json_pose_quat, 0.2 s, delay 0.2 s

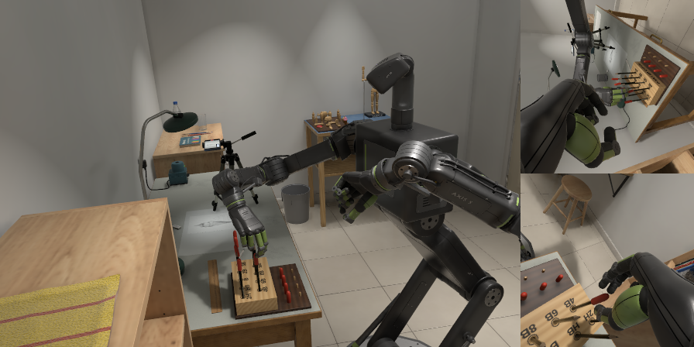R 505 -21 199, 0 -1 -100, -29 96 0, 24, tips 15 27 124, 24 66 125, 6 67 126, -10 40 65, -22 40 58. L 373 263 401, 65 -18 -74, 28 96 2, 10, tips 18 -29 106, 18 -64 108, 7 -44 74, -10 -40 66, -21 -39 60. Base. Camera 788 1033 837, -27 -90 -34, -94 32 -8
{"right": {"position": [0.505, -0.021, 0.199], "rotation": [0.003, 0.147, -0.989, 0.003], "gripper": 0.024, "thumb": [0.015, 0.027, 0.124], "index": [0.024, 0.066, 0.125], "middle": [0.006, 0.067, 0.126], "ring": [-0.010, 0.040, 0.065], "little": [-0.022, 0.040, 0.058]}, "left": {"position": [0.373, 0.263, 0.401], "rotation": [0.359, 0.136, 0.922, -0.044], "gripper": 0.010, "thumb": [0.018, -0.029, 0.106], "index": [0.018, -0.064, 0.108], "middle": [0.007, -0.044, 0.074], "ring": [-0.010, -0.040, 0.066], "little": [-0.021, -0.039, 0.060]}, "base": [0.000, 0.000, 0.000]}

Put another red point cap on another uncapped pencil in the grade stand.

{"right": {"position": [0.483, -0.013, 0.220], "rotation": [0.007, 0.131, -0.991, 0.007], "thumb": [0.015, 0.028, 0.124], "little": [-0.021, 0.039, 0.060]}, "left": {"position": [0.373, 0.262, 0.401], "index": [0.018, -0.064, 0.107], "middle": [0.006, -0.043, 0.074]}}
